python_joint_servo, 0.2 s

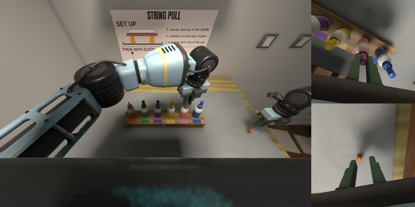R joints 119 84 -121 101 89 -73 11, 378 -521 934, 0 1 -100, 10 -100 -1, 28. L joints 103 -14 -86 63 -94 92 -89, 445 -150 1031, 1 -1 -100, 25 -97 1, 14. Torso joints 489. Base. Head 0 50. Camera 126 1 1408, 64 0 -77, 0 -100 0
right.servo_j([2.071, 1.470, -2.112, 1.768, 1.546, -1.275, 0.195])
right.gripper.move(0.028)
left.servo_j([1.794, -0.243, -1.506, 1.095, -1.635, 1.612, -1.550])
left.gripper.move(0.014)
torso.move(0.489)
base.move(0.000, 0.000, 0.000)
head.move(0.001, 0.879)

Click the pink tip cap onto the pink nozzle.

right.servo_j([2.070, 1.476, -2.109, 1.786, 1.539, -1.274, 0.209])
left.servo_j([1.781, -0.245, -1.519, 1.089, -1.641, 1.604, -1.552])
left.gripper.move(0.000)
torso.move(0.488)
